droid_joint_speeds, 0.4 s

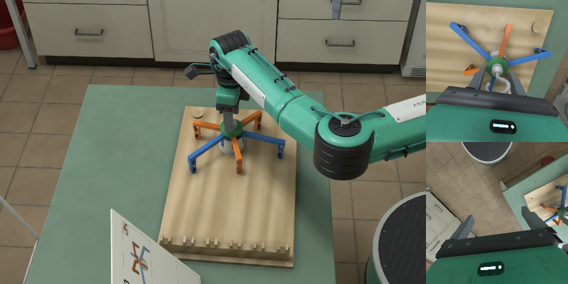R joints 106 17 -85 101 -74 96 -95, 497 20 1118, 0 0 -100, 0 100 0, 110. L joints 92 51 -95 87 91 -87 -133, 654 347 950, 0 0 -100, 20 -98 0, 54. Torso joints 616. Camera 193 1358 2032, 31 -62 -72, -90 -42 -3

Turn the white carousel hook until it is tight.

[0.00, 0.00, 0.00, 0.00, 0.00, 0.00, 0.00, 0.00, -0.02, 0.00, 0.03, -0.01, -0.01, -0.02, 2.13, 0.51, 0.003]
